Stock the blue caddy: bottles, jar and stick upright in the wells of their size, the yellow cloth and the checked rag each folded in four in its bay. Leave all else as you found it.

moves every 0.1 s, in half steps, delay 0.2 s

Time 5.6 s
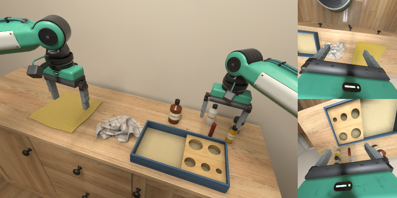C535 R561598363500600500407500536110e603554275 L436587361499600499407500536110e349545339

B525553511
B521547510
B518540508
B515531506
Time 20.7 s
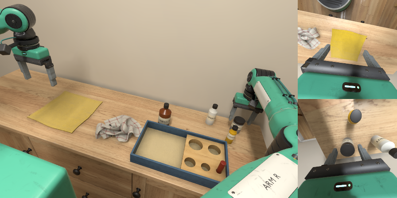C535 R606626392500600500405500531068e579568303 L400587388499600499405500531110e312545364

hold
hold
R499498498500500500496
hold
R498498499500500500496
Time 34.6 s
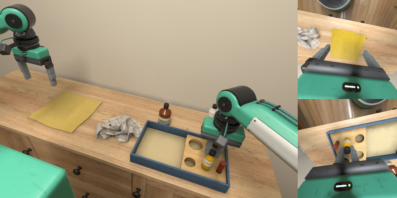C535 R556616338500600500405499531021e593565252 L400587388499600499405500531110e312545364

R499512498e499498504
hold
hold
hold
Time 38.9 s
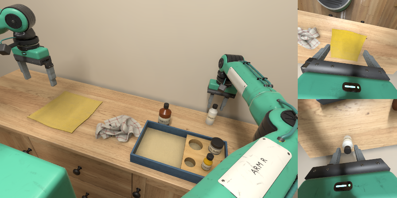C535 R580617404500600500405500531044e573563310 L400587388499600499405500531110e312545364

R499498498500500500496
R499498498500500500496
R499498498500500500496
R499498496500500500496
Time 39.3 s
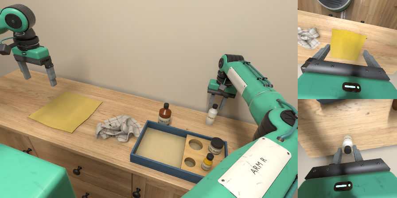C535 R580618404500600500405500531036e573563311 L400587388499600499405500531110e312545364

R499498496500500500496
R499498498502500499496
R499498498502500499496
R499496498500500500496
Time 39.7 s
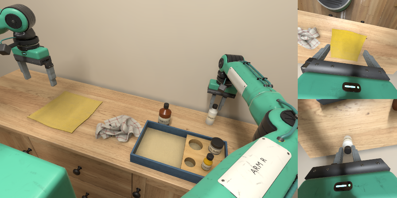C535 R580618404500600500405500531028e573563310 L400587388499600499405500531110e312545364

R499496498500500500496
R499498498500500500496
hold
R499498498500500500496
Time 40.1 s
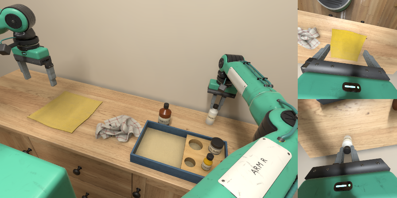C535 R580617404500600500405500531022e573563310 L400587388499600499405500531110e312545364

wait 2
R498472499
R497444497
R495422491
R491418484e499464496
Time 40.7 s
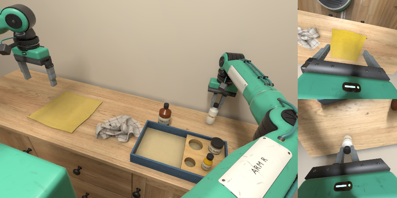C535 R580614404500600500405500531021e573563310 L400587388499600499405500531110e312545364

R482430470e509466481
R471452452
R458478428
R449496410
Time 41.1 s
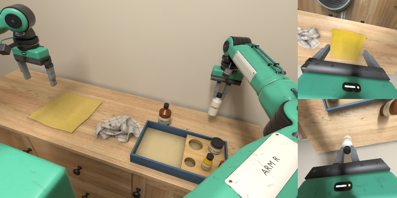C535 R577599400500600500405500531021e575555307 L400587388499600499405500531110e312545364

R443506402498500501500e539506423
R438508401e533506429
R436508399e527508433
R438510399e525512431
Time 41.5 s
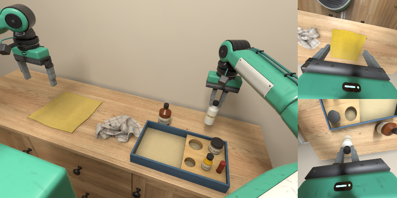C535 R566598381501600500405501531021e584555292 L400587388499600499405500531110e312545364

R440510398e519508439
R438508401498500501500e517508440
R442508408e513506447
R449508418
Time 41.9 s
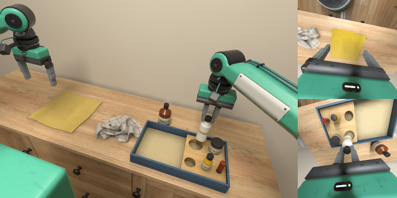C535 R554601360501600500405501531021e589557276 L400587388499600499405500531110e312545364

R460508436
R471508454
R483512474
R492516486
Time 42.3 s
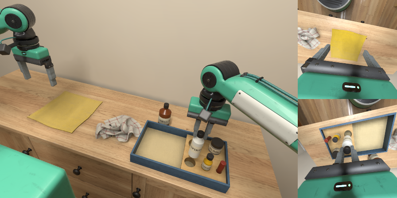C535 R544603345501600500405501531021e592558266 L400587388499600499405500531110e312545364

R497512495
hold
hold
R499498498
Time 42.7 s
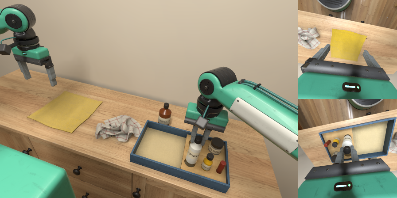C535 R543605342501600499405501531021e592560264 L400587388499600499405500531110e312545364

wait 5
R498508499
R498516499
R498518499
R498516499
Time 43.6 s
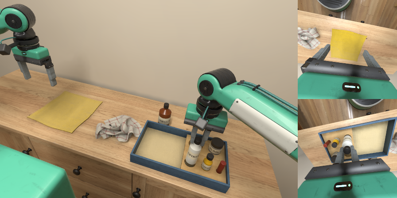C535 R543607342501600499405501531021e592560264 L400587388499600499405500531110e312545364

R499520498
R499522498
R499522498
R497520497
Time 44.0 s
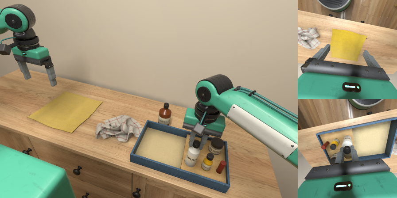C535 R543612342501600499405501531021e592562264 L400587388499600499405500531110e312545364

R499512496
R499504498
hold
hold
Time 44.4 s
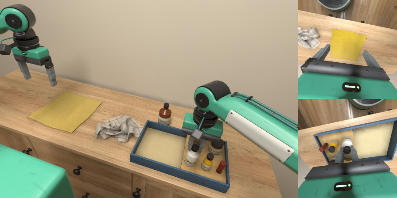C535 R543615342501600500405501531021e592563264 L400587388499600499405500531110e312545364

R499496498500500500523
hold
R499498498
hold
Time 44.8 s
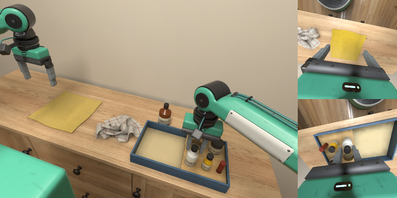C535 R543615342501600499405501531042e592563264 L400587388499600499405500531110e312545364

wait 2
R498494499
R498474501
R498454507
R496448524e495478528
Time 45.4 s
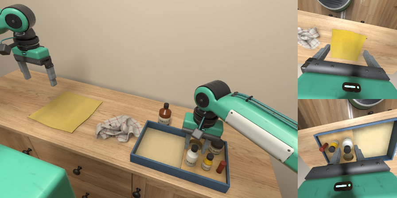C535 R543615342501600499405501531044e592563264 L400587388499600499405500531110e312545364

R493454545e490474548
R493468572
R490478594
R487482607
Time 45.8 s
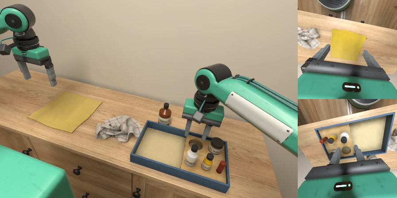C535 R542605349501600499405501531044e591559269 L400587388499600499405500531110e312545364

R486484611502500499500
R486486611e457484596
R486490611
R487498607
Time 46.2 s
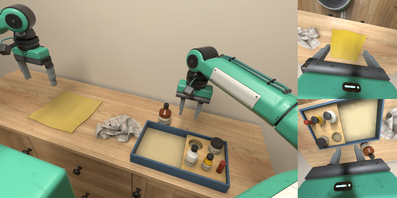C535 R539601373500600499405501531044e585556289 L400587388499600499405500531110e312545364

R489508598502500501500
R493512581
R494514562
R496512540
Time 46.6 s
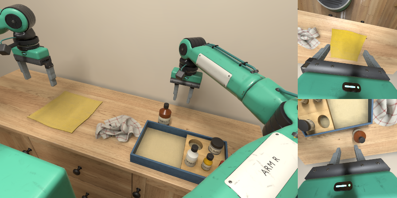C535 R536602395499600499405500531044e574555308 L400587388499600499405500531110e312545364

R498508525
R499502513
Re493492506
hold
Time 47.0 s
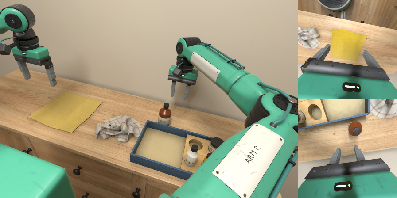C535 R535604403500600500405500531044e569557315 L400587388499600499405500531110e312545364

hold
R479498485
R460498474
R450496468
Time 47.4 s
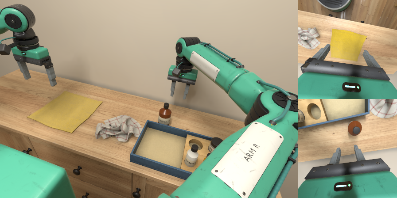C535 R535604403500600500405500531044e568555316 L400587388499600499405500531110e312545364

R452494469
R462496475
R474498482
R487498491
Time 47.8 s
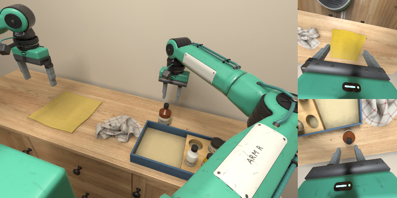C535 R525603397500600500405500531044e569555315 L400587388500600499405500531110e312545364

R495498495
hold
hold
hold
hold
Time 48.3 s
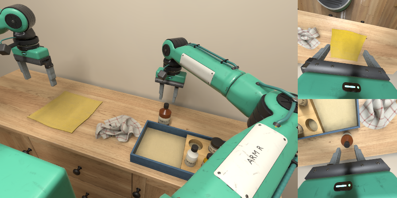C535 R522603396500600500405500531044e569555315 L400587388499600499405500531110e312545364

hold
R501498498
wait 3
R501516498
R501532496
R501540496
R503536495
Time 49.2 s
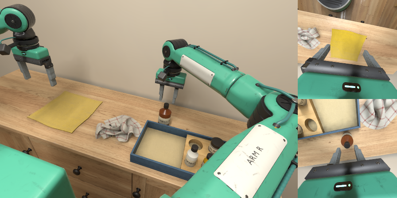C535 R522606396500600500405500531044e569556315 L400587388500600499405500531110e312545364

R501530496
R501520496
R501510496
hold
